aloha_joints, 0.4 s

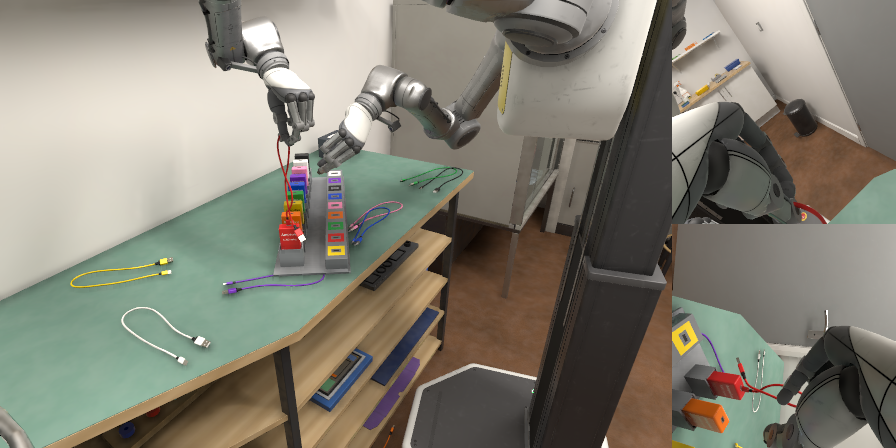R joints 22 27 -52 136 26 -63 -50, 478 40 1033, 72 27 -64, -35 94 0, 11, tips 15 31 135, 16 70 136, 7 47 80, -11 44 71. L joints 102 34 -115 82 -51 104 23, 499 141 1113, -12 19 -97, 84 -50 -20, 0, tips 19 -45 123, 20 -54 123, 7 -49 68, -11 -46 60. Torso joints 847. Base. Camera 127 865 1373, 33 -82 -48, -94 -35 -4
[1.779, 0.599, -2.002, 1.423, -0.887, 1.809, 0.407, 0.00, 0.019, -0.045, 0.123, 0.020, -0.054, 0.123, 0.007, -0.049, 0.068, -0.011, -0.046, 0.060, 0.381, 0.470, -0.905, 2.382, 0.459, -1.097, -0.869, 0.11, 0.015, 0.031, 0.135, 0.016, 0.070, 0.136, 0.007, 0.047, 0.080, -0.011, 0.044, 0.071, 0.847, 0.000, 0.000, 0.000]

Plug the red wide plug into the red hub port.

[1.763, 0.618, -2.000, 1.435, -0.831, 1.781, 0.493, 0.00, 0.023, -0.077, 0.103, 0.027, -0.026, 0.099, 0.007, -0.049, 0.068, -0.011, -0.046, 0.060, 0.376, 0.451, -0.967, 2.394, 0.355, -1.161, -0.876, 0.11, 0.015, 0.031, 0.135, 0.015, 0.071, 0.135, 0.007, 0.047, 0.080, -0.011, 0.043, 0.070, 0.847, 0.000, 0.000, 0.000]
